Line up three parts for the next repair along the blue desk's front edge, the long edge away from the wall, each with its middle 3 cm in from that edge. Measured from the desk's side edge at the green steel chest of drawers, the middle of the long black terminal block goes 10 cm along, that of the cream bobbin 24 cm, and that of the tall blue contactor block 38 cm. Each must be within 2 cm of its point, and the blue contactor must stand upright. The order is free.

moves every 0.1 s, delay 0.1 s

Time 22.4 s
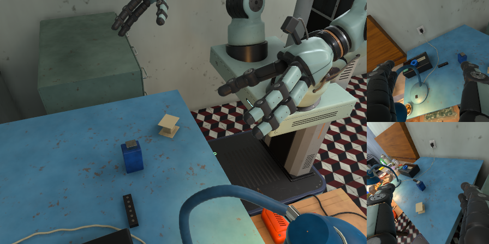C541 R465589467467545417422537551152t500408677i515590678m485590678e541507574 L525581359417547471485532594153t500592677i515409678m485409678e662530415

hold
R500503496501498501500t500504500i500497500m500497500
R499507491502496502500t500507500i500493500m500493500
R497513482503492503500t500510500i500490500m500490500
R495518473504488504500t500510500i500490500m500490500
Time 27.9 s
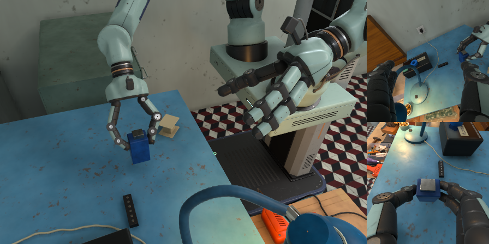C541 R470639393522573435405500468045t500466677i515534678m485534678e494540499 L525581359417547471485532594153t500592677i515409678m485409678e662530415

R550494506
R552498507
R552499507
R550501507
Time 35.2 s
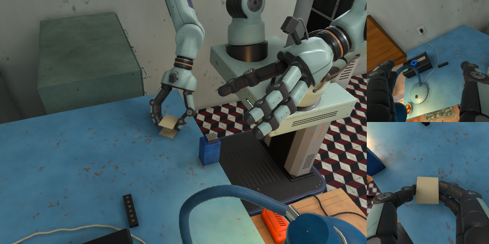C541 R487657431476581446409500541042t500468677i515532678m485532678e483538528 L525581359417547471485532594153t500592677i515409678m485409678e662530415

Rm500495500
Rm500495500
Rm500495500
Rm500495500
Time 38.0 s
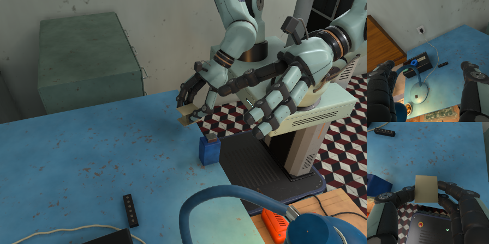C541 R504646432447581476458500591029t500471676i515529678m485517678e511525501 L525581359417547471485532594153t500592677i515409678m485409678e662530415

R506518499500515500500
R503517499500508500500
R501515500
R500511500
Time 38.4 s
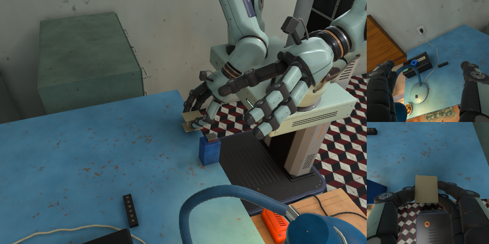C541 R507653432443581487478500597029t500471676i515529678m485517678e516529490 L525581359417547471485532594153t500592677i515409678m485409678e662530415

R500506500500500500500
hold
hold
hold
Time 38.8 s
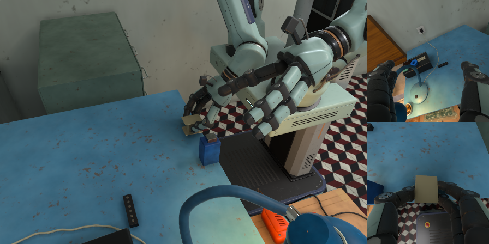C541 R507656432443581487478500598029t500471676i515529678m485517678e516531488 L525581359417547471485532594153t500592677i515409678m485409678e662530415

Rt500504499i500497499m500497499
Rt500499500i500499500m500499500
Ri500501500m500501500
hold
Rt500499500i500502500m500502500
hold
Rt500495500i500505500m500505500
Rt500492500i500508500m500512500
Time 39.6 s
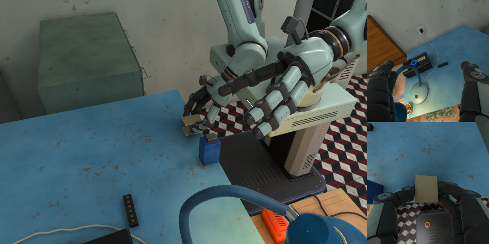C541 R507656432443581487478500598034t500469676i515531678m485519678e516531488 L525581359417547471485532594153t500592677i515409678m485409678e662530415

Rt500489500i500511500m500518500
Rt500489500i500511500m500519500
Ri500507500
Ri500503500
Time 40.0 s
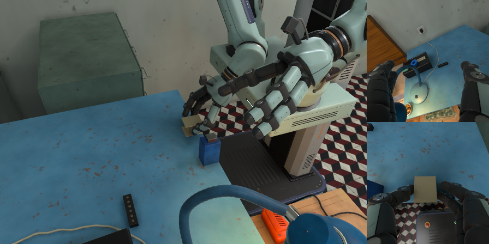C541 R507656432443581487478500598058t500458676i515541678m485535678e516531488 L525581359417547471485532594153t500592677i515409678m485409678e662530415

Rt500499500i500499500
Rt500501500
R500496500t500497500i500503500m500505500 L501498497
R500490500t500493500i500507500m500509500 L503496492
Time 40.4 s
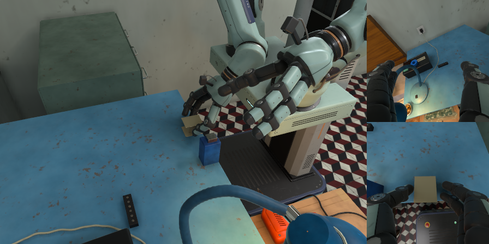C541 R507656432443581487478500598066t500454676i515543678m485542678e516531488 L525581359417547471485532594153t500592677i515409678m485409678e662530415

R500479499t500490500i500511500m500511500 L506493485
R499467497t500489500i500512500m500512500e502485520 L508490477
R495461489501499500500t500489500i500512500m500512500e500486521 L511486468
R489460476502498500500t500489500i500511500m500512500e498492514 L513483460
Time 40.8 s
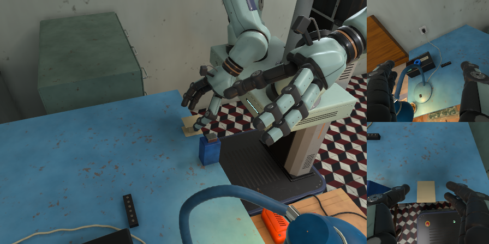C541 R507646431443581487477500597089t500443676i515555678m485555678e517527493 L528578351417547471485531594153t500592677i515409678m485409678e665534411

R483469463502497500500t500489500i500511500m500511500 L515482455
R479483454501496500500t500489500i500511500m500511499 L516481454
R477496450501496500500i500508500 L515481455
R477503448501496500500 L515481455e497512478
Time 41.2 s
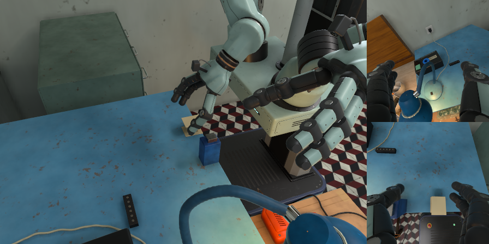C541 R500635414444582486473498596116t500430676i515569678m485569678e515527495 L534570332417547471486531594153t500592677i515409678m485409678e668542401

R477508448501495500500m500502500 L514482459e496510479
R477509448501495500500 L512485464e495507483
R477509448501495500500 L509488472e494503488
R477509448500495500500 L507491480e495502492
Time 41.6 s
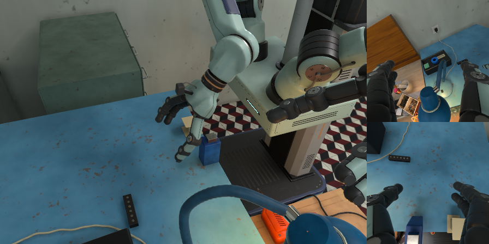C541 R490638393446583486467494594121t500427676i515571678m485572678e511539482 L540563316417547471486531594153t500592677i515409678m485409678e666547392

R478509450500495500500 L504494488
R480508454500496500500
R482507458500496501500
R484507462499496501500
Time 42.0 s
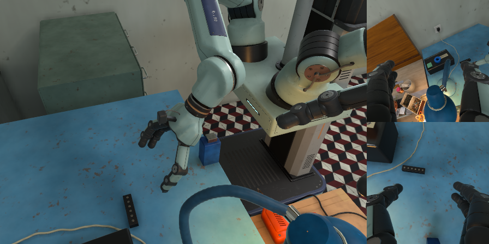C541 R481641372448584485462493592122t500427676i515571678m485572678e511556470 L542561311417547471485531594153t500592677i515409678m485409678e664548389

R486506466499496500500
R488505472
R491504478499498501500
R495503486
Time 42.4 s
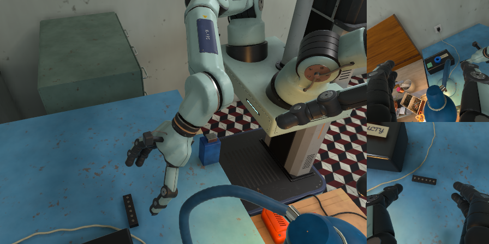C541 R475643359449584484458492591122t500427676i515571678m485572678e515571460 L542561311417547471485532594153t500592677i515409678m485409678e665547389

hold
R499500498
hold
hold
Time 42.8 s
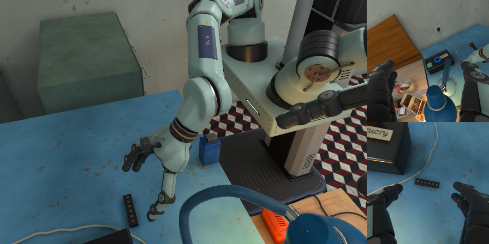C541 R474644357448584482458493590122t500427676i515571678m485572678e517576457 L542561311417547471485532594153t500592677i515409678m485409678e665547389

R498505499t500503500i500499500m500497500
R494510498t500506500i500495500m500494500
R489518496500499500500i500492500m500491500
R486522495t500506500i500495500m500494500
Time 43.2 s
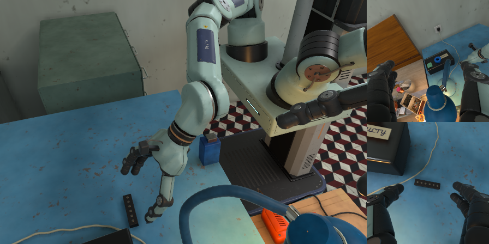C541 R473647356448584482457493590114t500431676i515568678m485568678e517578457 L542561311417547471485532594153t500592677i515409678m485409678e665548389

R486523495t500501500i500495500m500494500
R487520495t500501500i500496500
R490517496t500501500i500496500
R492513497t500503500
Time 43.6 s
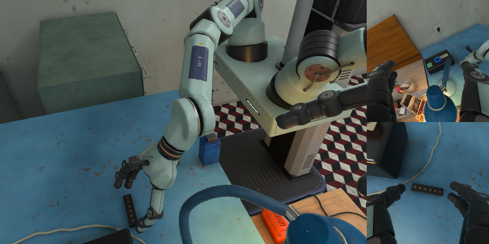C541 R467656354448584482457492590105t500434676i515562678m485561678e519588454 L542561311417547471485532594153t500592677i515409678m485409678e665547389

R494509498t500501500i500499500m500499500
R496506498t500504500i500497500m500496500
Rt500501500i500499500m500499500
R499503500t500502500i500499500m500498500
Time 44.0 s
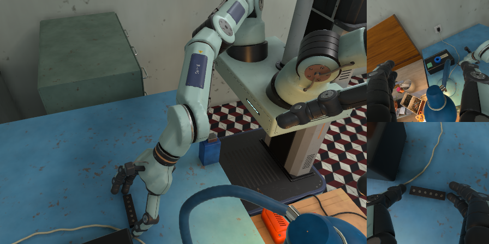C541 R465659353448584481457493590101t500437676i515560678m485559678e520594452 L542561312417547471485532594153t500592677i515409678m485409678e665547389

Ri500501500m500501501
Rt500502501
hold
Rt500505500i500496500m500496500
Rt500508500i500493500m500492500
Rt500511500i500490500m500489500
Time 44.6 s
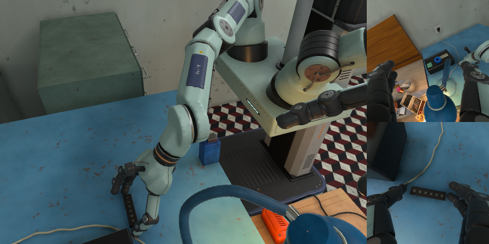C541 R465659353448584481456493590100t500438677i515560678m485560678e521594452 L542561312417547471485532594153t500592677i515409678m485409678e665548389

Rt500500501i500499500m500499500
Rt500503500i500498500m500496500
Rt500508500i500495500m500493500
Rt500511499i500491499m500490499
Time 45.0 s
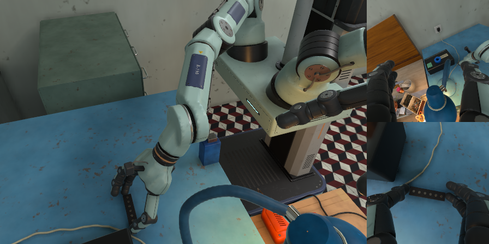C541 R464659353448583482457493590088t500444677i515553678m485555678e521594452 L542561312417547471485532594153t500592677i515409678m485409678e665548389

Rt500512499i500491499m500489499
R501499500t500512499i500491499m500485499
R501492500t500512499i500493500m500484500
R501484503t500512499i500495500m500483499
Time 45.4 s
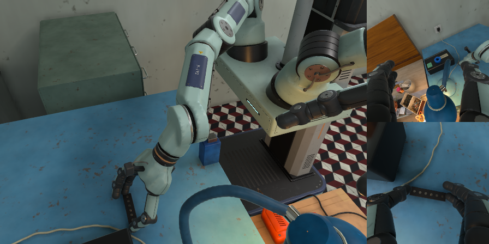C541 R465659353448584482457493590078t500449676i515543677m485555678e521594452 L542561311417547471485532594153t500592677i515409678m485409678e665548389

R502478508
R503477513t500510499m500485499
R504482517t500509499i500501500m500486499
R505488521t500507499i500503500m500487499
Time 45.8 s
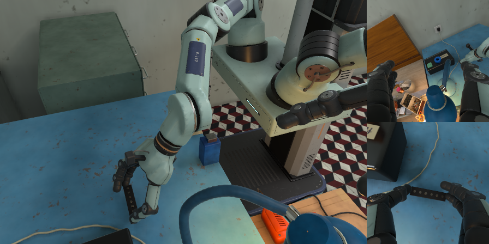C541 R466651356448583482457493590075t500449677i515539677m485555678e516584456 L542561311417547471485532594153t500592677i515409678m485409678e665548389

R506491524t500506500m500488500
R507491524i500503501m500489500
R507492528t500508499i500501500m500486499
R509495533t500512499i500497500m500484499
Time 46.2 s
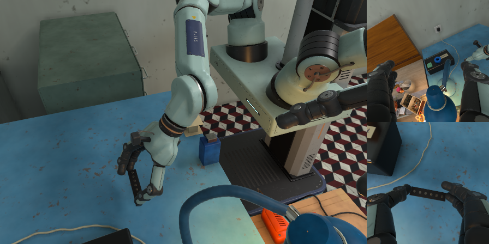C541 R468647365448583481457493590078t500448677i515541677m485555678e508569465 L542561311417547471485531594153t500592677i515409678m485409678e665548389

R509496538t500513499m500483499
R511496542i500496500
R512496545t500511499i500499500m500485499e489469530
R514497548t500509499i500502500m500487499e491470531
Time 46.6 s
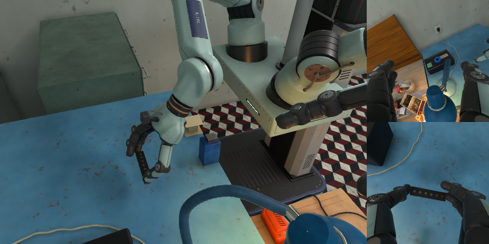C541 R472645380448583481456493590075t500449677i515539678m485555678e503555476 L542561311417547471485531594153t500592677i515409678m485409678e665548389

R514497551t500507499i500504500m500488499e494470533
R514496553t500505500i500504500m500489500e497470534
R514496554
R514496553t500509499i500499500m500486499
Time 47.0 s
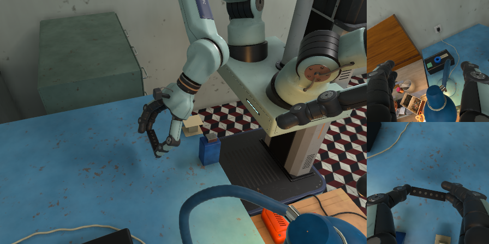C541 R478643402448583481456493590077t500449677i515541677m485555678e500541491 L542561311417547471485531594153t500592677i515409678m485409678e665548389

R514496553t500513499i500496500m500484499
R515496553m500483499e504476533
R514496554e505478533
R514497553t500511499i500499500m500485499e507479533
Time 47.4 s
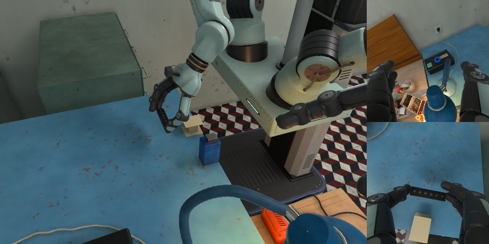C541 R484641424448583481456493590076t500449677i515539678m485555678e501529506 L542561311417547471485531594153t500592677i515409678m485409678e665547389

R514497553t500509499i500502500m500487499e510480534
R515500551t500507499i500503500m500488499e510483530
R514505549t500506499i500504500m500489499e508487525
R511513541m500489500e503494514
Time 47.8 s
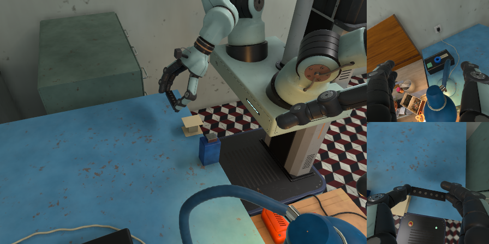C541 R490641447448583481456493590076t500449677i515540678m485555678e505521520 L542561311417547471485531594153t500592677i515409678m485409678e665547389

R509521533t500509499i500501500m500486499e497502503
R506526522t500512499i500497500m500484499e491509491
R504527513t500513499i500496500m500483499e487514483
R502525506501501500500e487515480
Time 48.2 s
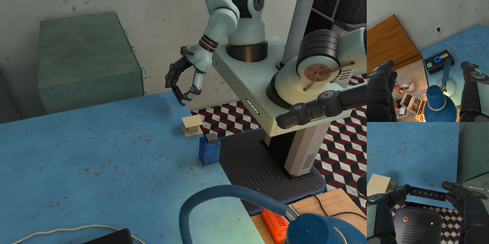C541 R494649461448583481456493590077t500448676i515542678m485555678e504521523 L542561312417547471485532594153t500592677i515409678m485409678e665547389

R500521502t500511499m500485499 L500500500
R500515500t500509500i500501500m500487500
R500510500t500506500i500503500m500488500
R500505500t500505500i500505500m500489500
